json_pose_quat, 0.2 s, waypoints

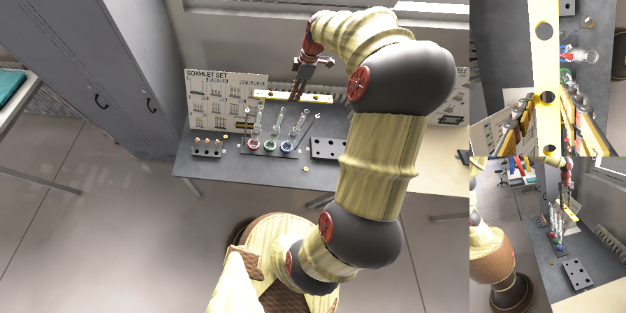R 672 130 1125, 1 0 -100, -98 -19 -1, 39. Base. Camera 38 211 1736, 40 12 -91, 29 -96 0
{"arm": {"position": [0.672, 0.130, 1.125], "rotation": [0.005, -0.771, 0.637, -0.005], "gripper": 0.039}, "base": [0.000, 0.000, 0.000]}

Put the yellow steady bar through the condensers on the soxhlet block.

{"arm": {"position": [0.634, 0.146, 1.151], "rotation": [0.000, -0.773, 0.634, -0.002], "gripper": 0.031}}
